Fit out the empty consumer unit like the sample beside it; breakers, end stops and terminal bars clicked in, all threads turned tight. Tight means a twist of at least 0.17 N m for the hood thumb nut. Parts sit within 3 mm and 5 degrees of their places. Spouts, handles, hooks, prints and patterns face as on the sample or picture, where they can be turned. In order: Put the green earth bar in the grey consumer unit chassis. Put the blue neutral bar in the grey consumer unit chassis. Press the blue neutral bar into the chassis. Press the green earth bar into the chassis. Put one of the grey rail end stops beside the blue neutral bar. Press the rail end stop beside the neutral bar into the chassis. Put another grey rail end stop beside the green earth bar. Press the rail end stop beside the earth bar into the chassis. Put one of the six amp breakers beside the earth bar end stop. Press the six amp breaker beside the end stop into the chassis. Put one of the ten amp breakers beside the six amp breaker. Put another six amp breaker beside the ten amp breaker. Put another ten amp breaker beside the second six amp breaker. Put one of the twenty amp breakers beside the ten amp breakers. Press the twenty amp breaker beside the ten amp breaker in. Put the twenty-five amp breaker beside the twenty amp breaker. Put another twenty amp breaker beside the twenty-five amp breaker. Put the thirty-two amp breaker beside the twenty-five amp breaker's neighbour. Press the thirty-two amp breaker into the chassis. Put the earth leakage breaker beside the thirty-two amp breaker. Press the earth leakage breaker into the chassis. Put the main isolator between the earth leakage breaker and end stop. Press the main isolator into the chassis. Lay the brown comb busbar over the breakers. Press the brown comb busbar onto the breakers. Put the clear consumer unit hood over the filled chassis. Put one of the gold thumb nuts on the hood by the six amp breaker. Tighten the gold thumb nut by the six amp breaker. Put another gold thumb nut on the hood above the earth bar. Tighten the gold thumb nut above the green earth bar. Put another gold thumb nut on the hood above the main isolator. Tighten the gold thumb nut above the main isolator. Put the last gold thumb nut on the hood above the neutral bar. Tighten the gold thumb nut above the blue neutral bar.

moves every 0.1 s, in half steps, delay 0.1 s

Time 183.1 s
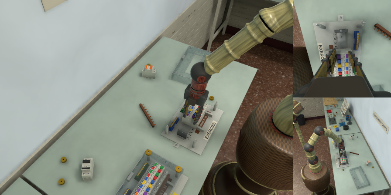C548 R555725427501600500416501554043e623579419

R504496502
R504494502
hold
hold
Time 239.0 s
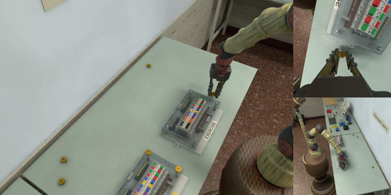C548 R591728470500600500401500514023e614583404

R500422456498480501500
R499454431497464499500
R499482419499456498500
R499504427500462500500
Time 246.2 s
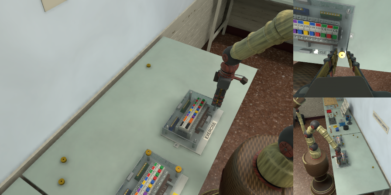C548 R591723450500600500527500596033e618576387

R501498497500390500500
R501498497500388500500
R502496499502388499500
R503496498502390499487
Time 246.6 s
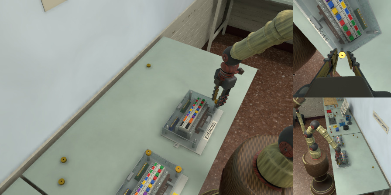C548 R590723450500600500447500585033e618576387

R502496496502390499500
R501498497500396500500
R501498497500436500500
R501496497500488500500
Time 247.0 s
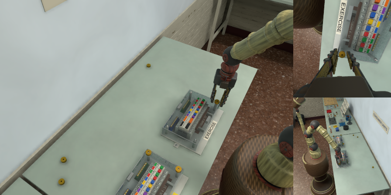C548 R590723450500600500403500525033e618576387

R501496497500546500500
R501496497500588500500
R501496497500608500500
R501496497500612500496
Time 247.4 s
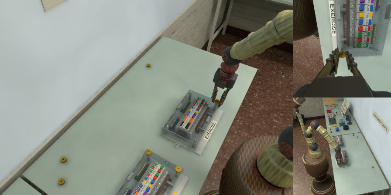C548 R590723450500600500421500561023e618576387

R501496497501612502500
R501496497499612503500
R501496497499612503500
R501496497500612500500
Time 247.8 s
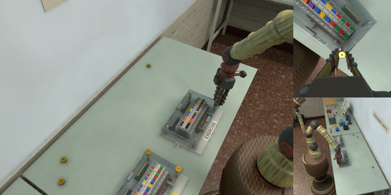C548 R591723450500600500492500600023e618576387

R501496497500610500500
R501496497499610503500
R501496497499612503500
R501496497501612502500
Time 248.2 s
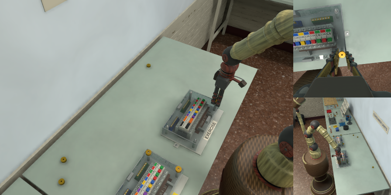C548 R591723450500600500568500573023e618576387

R501496497501612502500
R501496497499612503500
R501496497499612503500
R501496497499612503500
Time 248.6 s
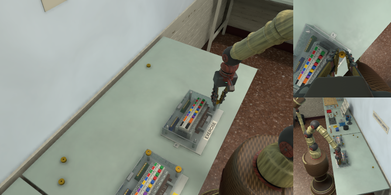C548 R591723450500600500600500499023e618576387

R501496497501612502500
R501496497501612502500
R501496497501612502500
R501496497501610502500
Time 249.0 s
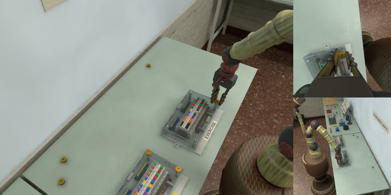C548 R590723450500600500566500425023e618576387

R502496499501610502500
R502496499501612502500
R502496499501612502500
R502496499501612502510
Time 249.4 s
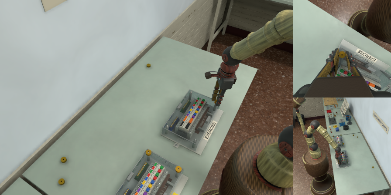C548 R590723450500600500489500401023e618576387

R502496499500612500500
R501496497500604500500
R501496497501566502500
hold
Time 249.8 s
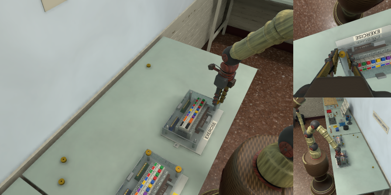C548 R590723450500600500423500436032e618576387

hold
hold
hold
hold
R502496499500454500500
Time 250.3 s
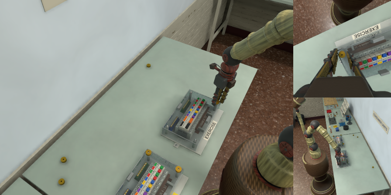C548 R590723450500600500421500439033e618576387

R502496499499408498500
R501496497501390497500
R501498497502388499500
R502498496500388500500
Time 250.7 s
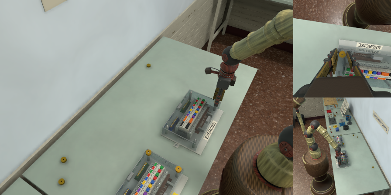C548 R590723450500600500473500404033e618576387

R502496496500388500500
R501496497500388500500
R501496497500388500500
R502498499500388500500
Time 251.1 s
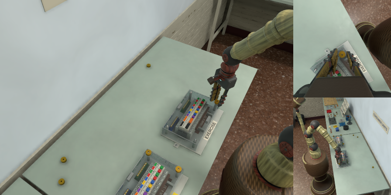C548 R590723450500600500553500415033e618576387

R502498499502388499500
R501496497502388499500
R502496496502388499500
R502496496499388498500
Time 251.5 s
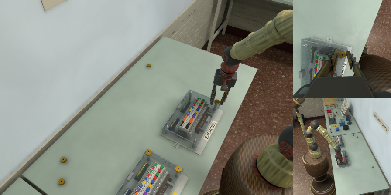C548 R590723450500600500598500483033e618576387

R501498497499388498500
R500498500502388499500
R502498499502390499500
R502496496500390500500
